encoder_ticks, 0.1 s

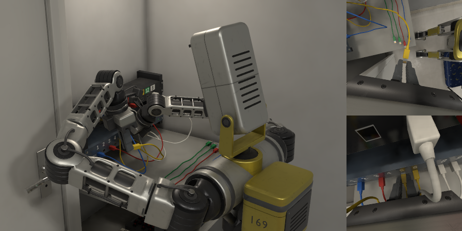R joints 87 40 -82 86 62 -65 43, 636 -193 90, 64 8 -77, 12 -99 0, 13. L joints 108 28 -75 95 117 -100 -34, 389 51 227, -7 -22 -97, -95 31 0, 10. Torso joints 325. Base. Camera -526 983 832, 58 -73 -37, -78 -63 0
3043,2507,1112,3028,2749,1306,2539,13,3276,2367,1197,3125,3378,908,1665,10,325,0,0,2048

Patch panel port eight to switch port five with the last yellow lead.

3040,2498,1112,3011,2741,1319,2534,0,3275,2366,1197,3122,3377,908,1663,0,325,0,0,2048
